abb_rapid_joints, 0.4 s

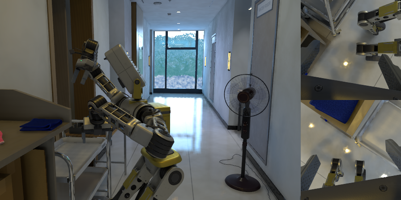R joints 142 32 -79 94 120 -105 56, 344 -94 1212, 41 12 -91, 28 -96 0, 110. L joints 75 73 -50 126 124 -89 -40, 309 190 974, -7 -54 -84, -99 14 -1, 99. Torso joints 290. Base. Camera 514 1247 1312, -40 -91 -15, -92 40 0
T_ROB_R: MoveAbsJ [141.7,31.5,-79.3,94.4,119.6,-105.4,56.5], vmax, fine, tool0;
T_ROB_R: g_MoveTo 110.0;
T_ROB_L: MoveAbsJ [75.1,72.9,-49.7,125.6,124.2,-88.5,-40.1], vmax, fine, tool0;
T_ROB_L: g_MoveTo 99.0;
Set_torso [290.0];
Set_base [0.0,0.0,0.0];

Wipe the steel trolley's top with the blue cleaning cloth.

T_ROB_R: MoveAbsJ [141.4,23.8,-84.1,88.8,115.4,-104.3,66.0], vmax, fine, tool0;
T_ROB_R: g_MoveTo 73.0;
T_ROB_L: MoveAbsJ [75.1,73.0,-49.7,125.6,124.2,-88.5,-40.1], vmax, fine, tool0;
Set_base [0.2,0.0,0.0];
